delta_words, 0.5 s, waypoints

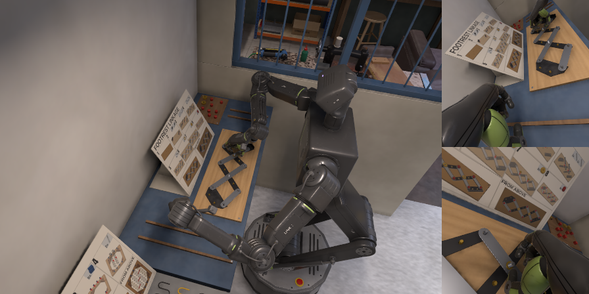R 115 1120 1058, 0 100 0, -83 0 56, 12, tips 17 27 107, 18 65 108, 7 44 67, -10 42 59, -22 41 53. L -89 1030 630, 0 100 0, 17 0 -99, 18, tips 17 -24 106, 17 -70 108, 6 -43 74, -10 -40 66, -21 -39 60. Base. Camera 1950, 3 71 70, 100 -4 0

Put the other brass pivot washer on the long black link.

R left 28 up 57 away 55 tipaway 0 open 1t500500499i500501500m499500507r500500506l501497506 L right 0 tipaway 0 open 1t500501500i500499500m500500500r500500500l500500500 B500500500
